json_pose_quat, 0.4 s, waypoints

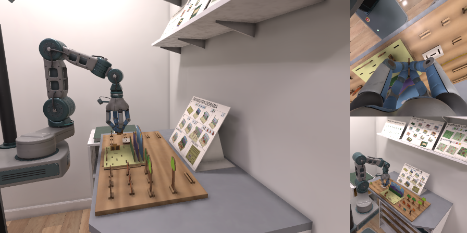R 409 56 122, 1 1 -100, 100 8 1, 5, tips 0 -11 156, 14 0 156, 0 13 156, -11 0 157. Base. Camera 200 -1030 410, 42 88 -20, 90 -43 1
{"arm": {"position": [0.409, 0.056, 0.122], "rotation": [0.000, -0.678, -0.735, -0.004], "gripper": 0.005, "thumb": [0.000, -0.011, 0.156], "index": [0.014, 0.000, 0.156], "middle": [0.000, 0.013, 0.156], "ring": [-0.011, 0.000, 0.157]}, "base": [0.000, 0.000, 0.000]}

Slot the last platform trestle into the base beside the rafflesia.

{"arm": {"position": [0.377, -0.019, 0.100], "rotation": [0.001, -0.498, -0.867, -0.002], "gripper": 0.000, "thumb": [0.000, -0.001, 0.150], "index": [0.000, 0.000, 0.148], "middle": [0.000, -0.003, 0.147], "ring": [0.006, 0.000, 0.146]}}
